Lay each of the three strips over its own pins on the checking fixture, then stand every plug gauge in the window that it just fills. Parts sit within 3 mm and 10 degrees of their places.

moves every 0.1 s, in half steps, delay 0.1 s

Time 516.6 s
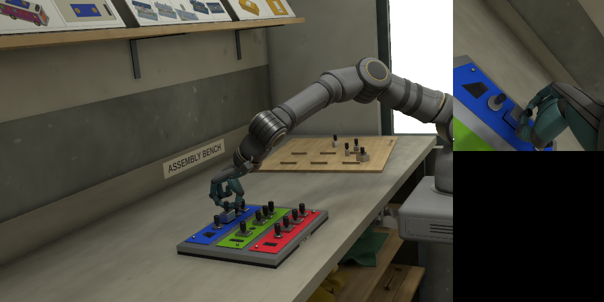C512 R493597539495600504416494555003t515527590i515547592m505538552e583536569

R501508501
R501508501
R501510501
R501510501
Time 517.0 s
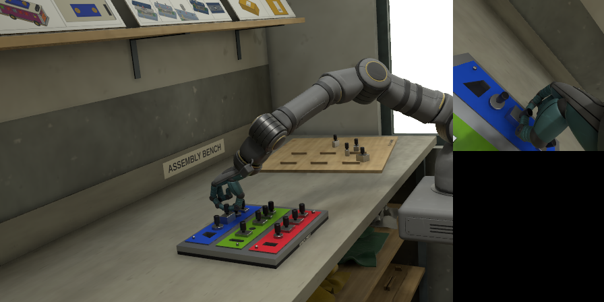C512 R493598539495600504416494555003t515527590i515547592m505538552e583536569

R501512501
R501512501
hold
hold
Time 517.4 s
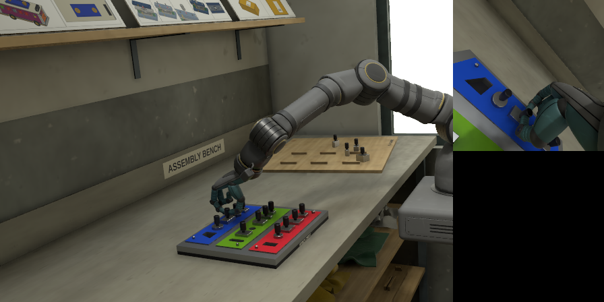C512 R493600539495600504416494555003t515527590i515547592m505538552e583537568

hold
R500498503
hold
hold
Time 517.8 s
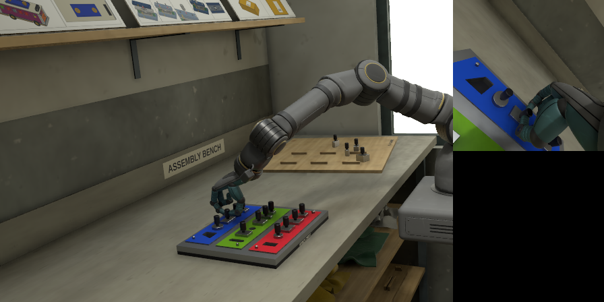C512 R493601539495600504416494555003t515527590i515547592m505538552e582537568

Rt500503499i500497498
R501498501t499500500i500499500
Rt500499500i500501500
Rt500498500i500502500
Rt501498500i500502500
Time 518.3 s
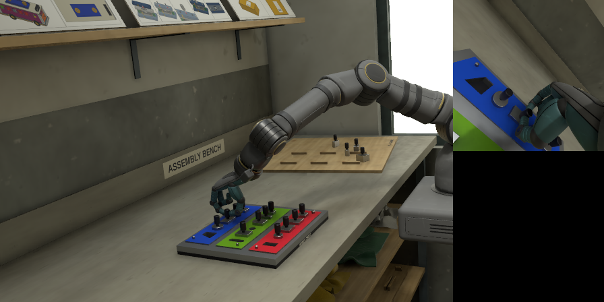C512 R493601539495600504416494555005t515526591i515548592m505538552e582537568

Rt500497500i500503500
Rt499495500i499508500m500499504
Rt499497500m500498506
Rt499499500m500499507
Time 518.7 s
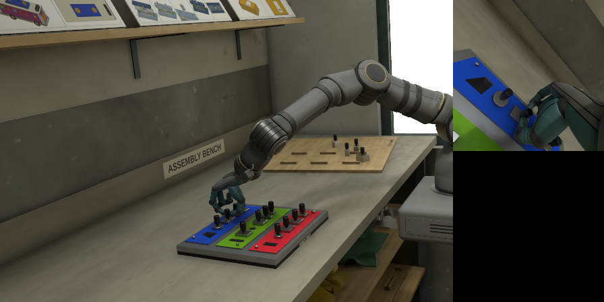C512 R493601539495600504416494555010t515522591i515552592m505538553e583537568

Rm500500505
R501488501m500500504
R500466503m500500503
R511450517
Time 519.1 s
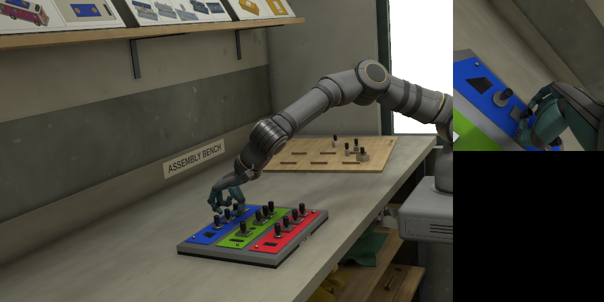C512 R493601539495600504416494555013t514521591i514558592m505536560e583537568

R529446544
R554456579e551430564
R576472610e574418579
R589488629e591416579
